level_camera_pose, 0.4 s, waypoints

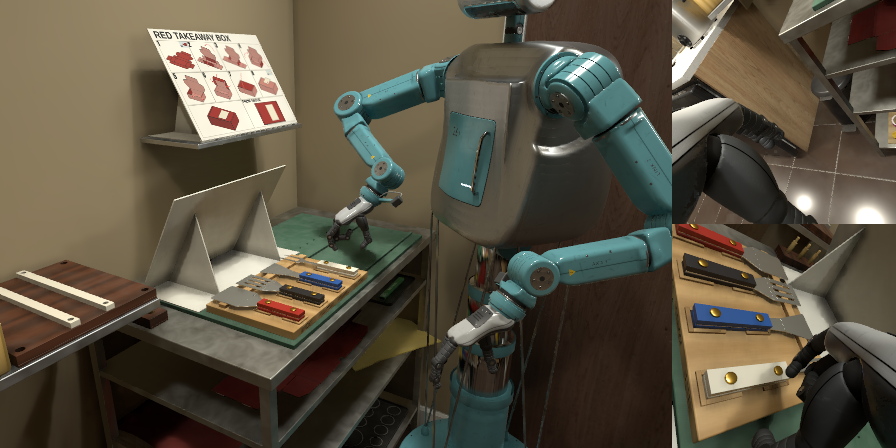R 36 482 1208, 0 100 0, -98 0 -18, 39, tips 15 9 115, 15 84 116, 7 43 74. L 237 548 759, 0 100 0, 96 0 26, 96, tips 15 12 123, 21 -106 124, 4 -106 125. Base. Camera 1432, 0 32 95, 100 0 0
R509620552500600500402500482039t500500500i500500500m500500500 L559637440500600500596500526096t500500500i500500500m500500500 B500500500

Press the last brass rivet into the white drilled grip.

R509619557500600500402500482039
